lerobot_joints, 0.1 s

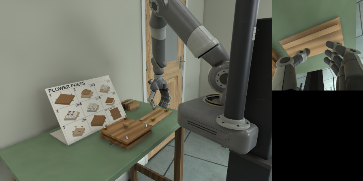R joints -32 36 -47 122 30 47 38, 504 -64 876, 0 1 -100, -9 -100 -1, 46, tips 0 -36 176, 30 33 178, 0 34 178, -30 33 178. Torso joints 753. Base. Camera -293 671 1279, 79 -55 -27, -58 -81 -3
{"j1.pos": -31.7, "j2.pos": 36.2, "j3.pos": -47.1, "j4.pos": 121.6, "j5.pos": 30.1, "j6.pos": 47.2, "j7.pos": 38.5, "grip.pos": 30, "thumb_x.pos": 0.0, "thumb_y.pos": -35.9, "thumb_z.pos": 176.3, "index_x.pos": 30.3, "index_y.pos": 33.1, "index_z.pos": 177.9, "middle_x.pos": 0.0, "middle_y.pos": 33.6, "middle_z.pos": 178.5, "ring_x.pos": -30.3, "ring_y.pos": 32.9, "ring_z.pos": 178.1, "t1.pos": 752.8, "forward.pos": 0.0, "left.pos": 0.0, "turn_left.pos": 0.0}

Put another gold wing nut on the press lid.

{"j1.pos": -26.6, "j2.pos": 38.6, "j3.pos": -47.7, "j4.pos": 119.9, "j5.pos": 31.9, "j6.pos": 47.6, "j7.pos": 38.7, "grip.pos": 30, "thumb_x.pos": 0.0, "thumb_y.pos": -36.1, "thumb_z.pos": 176.2, "index_x.pos": 30.3, "index_y.pos": 33.2, "index_z.pos": 177.8, "middle_x.pos": 0.0, "middle_y.pos": 34.1, "middle_z.pos": 178.5, "ring_x.pos": -30.3, "ring_y.pos": 33.0, "ring_z.pos": 178.1, "t1.pos": 752.8, "forward.pos": 0.1, "left.pos": 0.0, "turn_left.pos": 0.0}
